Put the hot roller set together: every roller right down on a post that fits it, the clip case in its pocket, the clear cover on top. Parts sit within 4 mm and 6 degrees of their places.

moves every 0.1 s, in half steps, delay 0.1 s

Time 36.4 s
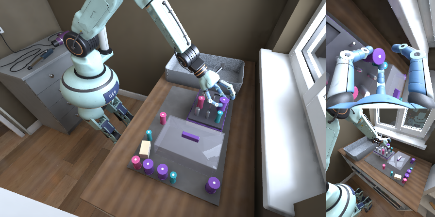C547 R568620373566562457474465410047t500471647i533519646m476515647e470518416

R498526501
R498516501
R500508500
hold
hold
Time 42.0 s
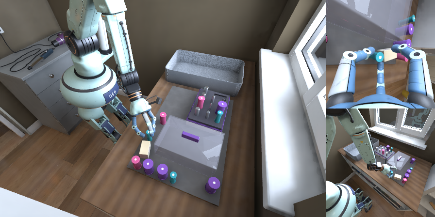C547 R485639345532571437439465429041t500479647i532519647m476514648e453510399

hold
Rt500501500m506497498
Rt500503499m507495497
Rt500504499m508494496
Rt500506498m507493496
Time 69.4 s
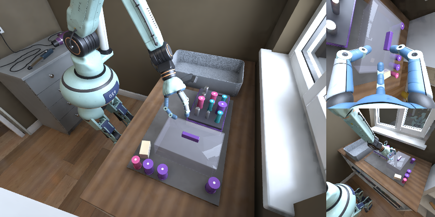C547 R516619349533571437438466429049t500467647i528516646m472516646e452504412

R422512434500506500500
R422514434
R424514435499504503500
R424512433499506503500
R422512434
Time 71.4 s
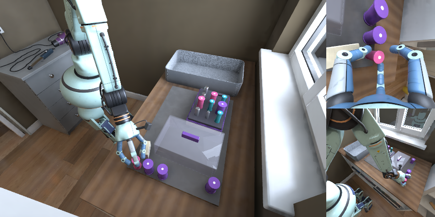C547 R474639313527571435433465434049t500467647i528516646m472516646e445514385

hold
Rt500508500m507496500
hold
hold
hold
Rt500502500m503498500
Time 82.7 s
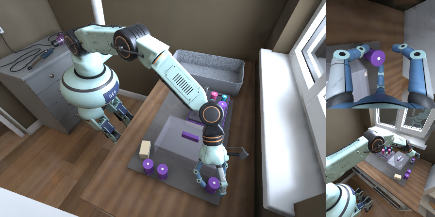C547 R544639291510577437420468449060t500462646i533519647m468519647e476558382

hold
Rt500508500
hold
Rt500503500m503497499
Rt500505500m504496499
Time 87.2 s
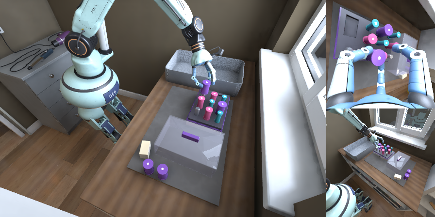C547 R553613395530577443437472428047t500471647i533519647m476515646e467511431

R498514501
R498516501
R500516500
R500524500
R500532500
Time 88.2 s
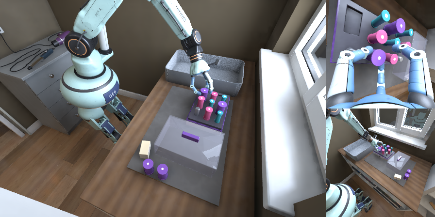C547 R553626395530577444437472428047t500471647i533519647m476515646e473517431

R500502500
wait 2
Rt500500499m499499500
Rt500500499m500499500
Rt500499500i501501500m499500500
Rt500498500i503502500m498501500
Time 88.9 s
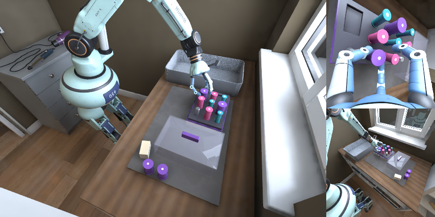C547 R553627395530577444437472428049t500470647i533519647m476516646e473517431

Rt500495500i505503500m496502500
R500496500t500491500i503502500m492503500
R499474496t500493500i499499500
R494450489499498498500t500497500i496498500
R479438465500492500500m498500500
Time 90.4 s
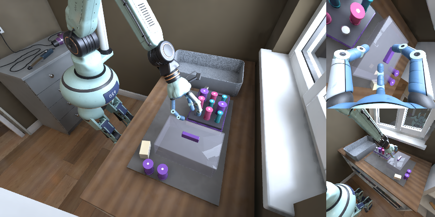C547 R525617347547580462473472408060t500462647i533519647m467519646e449504408

R455510425499484496500
R456508422496484495500
R453508415494480494500
R449508408495478493500
R442510402495476491500
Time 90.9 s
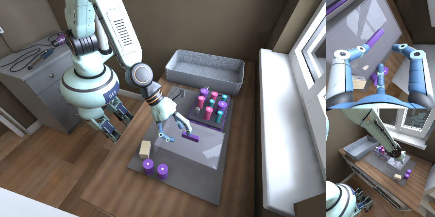C547 R513619325557576469488470405060t500462647i533519647m467519646e444508394

R444514405492476490500
R448526412492476490500
R457538426494480494500
R473546454497488497500
R491542480
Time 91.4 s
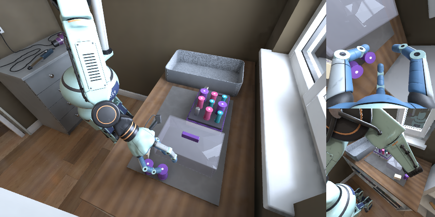C547 R500627305567571477505465406060t500462647i533519647m467519646e439520376

R498524494497500499500
R500508500
hold
hold
R500518500
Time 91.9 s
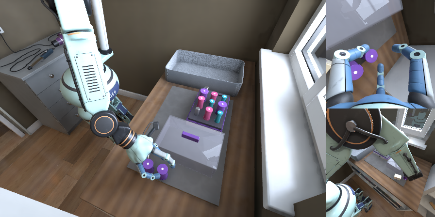C547 R500630304567570477505464407060t500462647i533519647m467519646e440522374

R500536500
R500540500
R500532500
R500518500
hold
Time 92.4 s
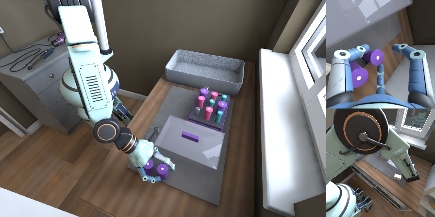C547 R500638304567570477505464407060t500462647i533519647m467519646e441527370

hold
Rt500510500m508495500
hold
Rm507496500
hold
Rt500503499m505498500
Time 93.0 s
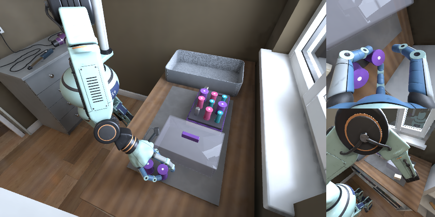C547 R500638304567570476505464407050t500470647i533519647m473516647e441527370

Rt500504498m506496499
Rt500505498m508494499
Rt500506497m508493498
Rm508491497
Rt500507498m506490496
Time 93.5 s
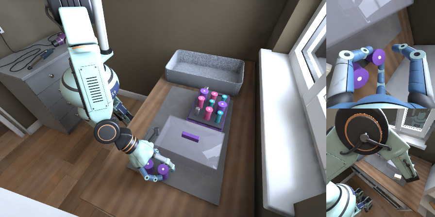C547 R500638304567570476505464407047t500471646i533519647m476516648e441527370

hold
hold
R500474500
R501446502
R503422508
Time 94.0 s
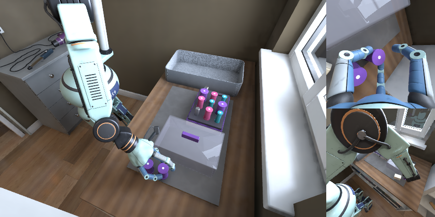C547 R500633304567570476504464407048t500471647i533519647m476515647e440523373

R510408516
R523410536500498500500
R537422557502494499500
R547446573502490499500
R552464583502488499500
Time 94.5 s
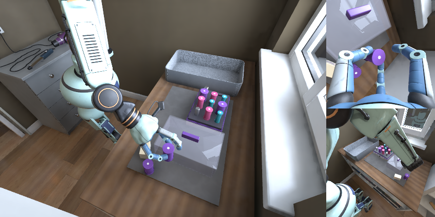C547 R508611316568570479508465407048t500471647i533519647m476515647e439509387

R554474589502488499500
R554480589502490499500
R556480588502490499500
R556480588502490499500
R554482587502490499500
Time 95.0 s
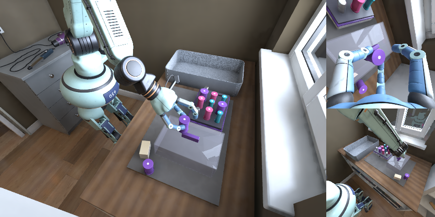C547 R523605340570570486516466407048t500471647i533519647m476515647e441503401

R555480591501488497500
R555482591501488497500
R554488589502488499500
R551510580502490499500
R541536564501492497500
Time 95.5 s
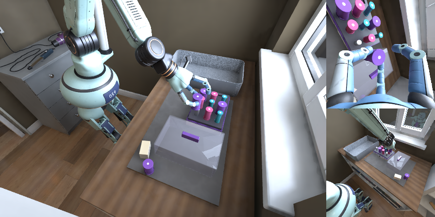C547 R538603365572570494525466409048t500471647i533519647m476515647e445501410

R524548538
R508544516
R501524504
hold
R500500500
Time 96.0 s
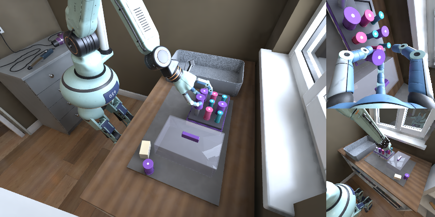C547 R542611370572569496527466410048t500471647i533519647m476515647e450504408

hold
hold
R498504501498500501500
R498508501
R500512500498500501500
R500514500
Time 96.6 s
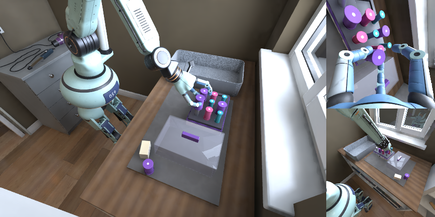C547 R541613370572569495527465410048t500471647i533519647m476515647e451505408

R500516500
R501516502
R499524503
R498532501
R500536500
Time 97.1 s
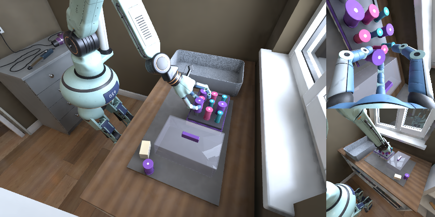C547 R541619370572569495527465410048t500471647i533519647m476515647e454508406

R500536500
R500530500
R500520500
hold
hold
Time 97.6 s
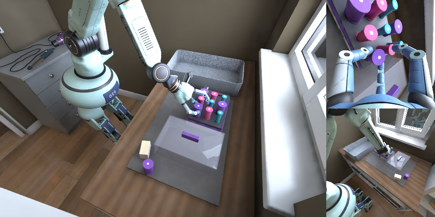C547 R541626370572569495527465410047t500471647i533519647m476515647e457511403

Rt500502500m499499499
hold
R500502500
Rt500501500m501499500
R500500500t500499500i501501500m501499501
Rt500496500i503502500m498500501
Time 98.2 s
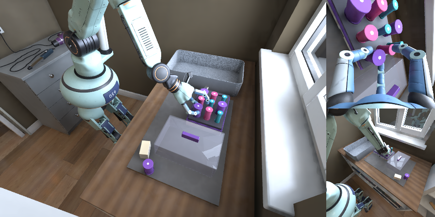C547 R541626370572569495527465410049t500471647i533519647m475516647e457511403

Rt500494499i505503500m496501500
Rt500492499i503501500m492504499
R500496500t500495500i499499500m494503499
R500476500i496498500
R497454497
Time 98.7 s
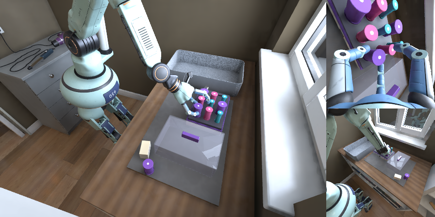C547 R541626370572569495527465410061t500463646i536521647m469519647e457511404

R486440484500504500500
R472438468500508500500
R455466450500514500500
R443498435500522500500
R436514427501526502500
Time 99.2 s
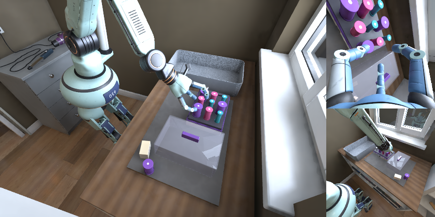C547 R534613362572569489519465408059t500462647i533519647m467519646e447503406

R434518426499526503500
R434518428499524503500
R431518424501524502500
R434518426500524500500
R434518426498526501500
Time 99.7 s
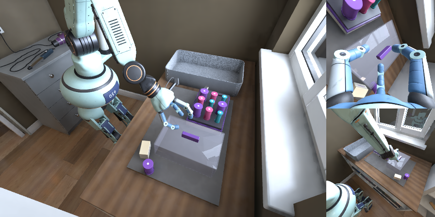C547 R515618341566570473498466406059t500462647i533519647m467519646e443504399

R433518424499526503500
R434518426499524503500
R434518426499524503500
R436518425499524503500
R440518432498524501500
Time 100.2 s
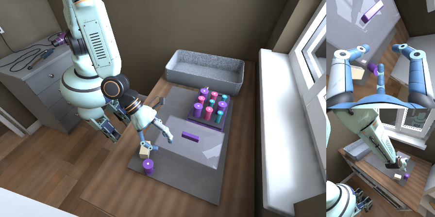C547 R496623320558570459477465409059t500462647i533519647m467519646e440508390

R448522442500522500500
R467528461501514502500
R485532480
R494522494498502501500
hold
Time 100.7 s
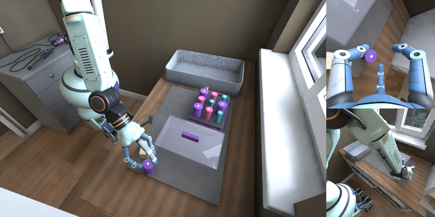C547 R487629309551571452466465412059t500462647i533519647m467519646e439512384

hold
hold
R500520500
R500538500
R499540498
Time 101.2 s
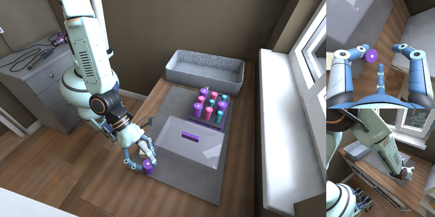C547 R486633309551571451466465413059t500462647i533519647m467519646e440515381

R500530500
R500516500
hold
R500500500
hold
Rt500509500m508495500
hold
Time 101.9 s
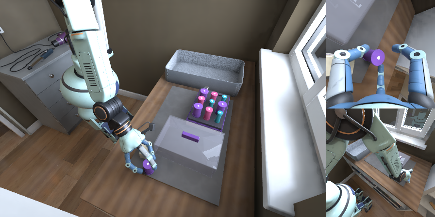C547 R486638308551571451466465413059t500463647i533519647m467519646e442518378

hold
hold
Rt500503499m503498500
Rt500504499m505496500
Rt500506498m506495500
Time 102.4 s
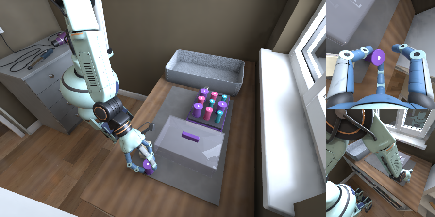C547 R486638308551571451466465413049t500470647i533519647m474516647e441518378

Rt500506498m507494499
Rt500507498m507493498
Rm506492496
hold
hold
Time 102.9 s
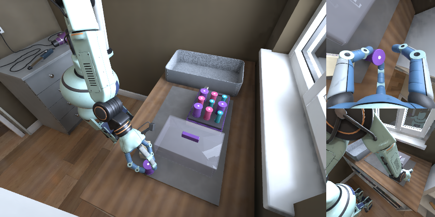C547 R486638308551571451466465413047t500472647i533519647m476515648e442518378

R500476500
R501448502
R505424507
R511412513
R524412532503502501500
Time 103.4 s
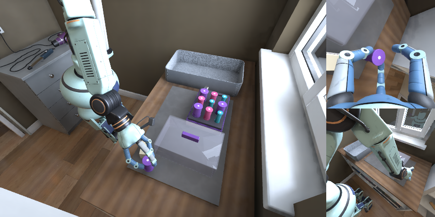C547 R487626309551570451466465413047t500471647i532519647m476515647e438508388

R537428553505504502500
R552452569508504504500
R559474577510502505500
R560486581509502507500
R561490583508502506500
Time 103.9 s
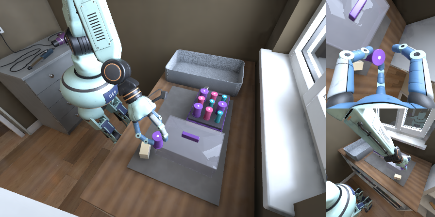C547 R499611326548575454464469412047t500472647i533519647m476515647e438499405

R562490586506500506500
R559492585506500506500
R561494585506502504500
R561494585503502503500
R559494585501500504500
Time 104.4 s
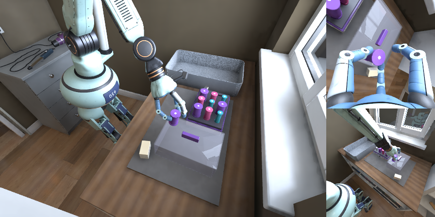C547 R516609349543580457464472411047t500472647i533519647m476515647e442498415

R560492587501500502500
R559492585500502500500
R562492586497504499500
R561492585496504499500
R561492585495502498500
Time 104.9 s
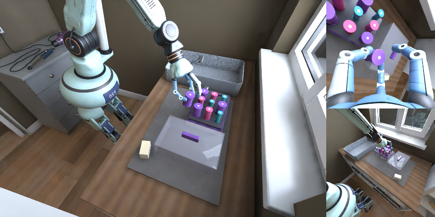C547 R533606373541580455462470412047t500472647i533519647m476515647e447499423

R561492585495504493500
R561492583495504491500
R561492585492506490500
R559494583492506488500
R555508578492506488500
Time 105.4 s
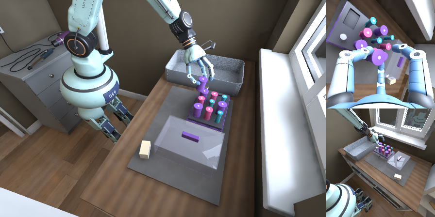C547 R550604396543574449456468416047t500472647i532519647m476515647e457503432

R549522568494506489500
R532534544
R512536517499500498500
R502526506
hold
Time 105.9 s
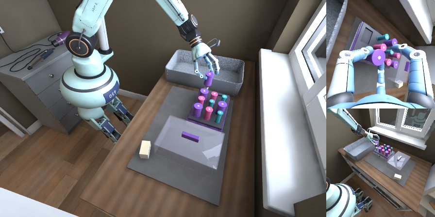C547 R559611408545570444451467419047t500471647i532519647m476515647e466510437

hold
hold
R499504498499500503500
R502510499
R502512499499500503500
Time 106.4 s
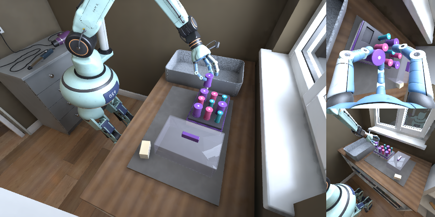C547 R559613408545570444452466419047t500471647i532519647m476515647e467511437

R500514500
R500514500
R500516500
R500524500
R500532500
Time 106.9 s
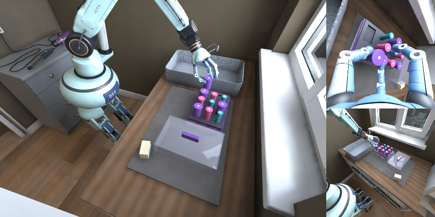C547 R559617408544570444452466419047t500471647i532519647m476515647e469513437

R500536500
R498538501
R498530501
R500520500
R500508500
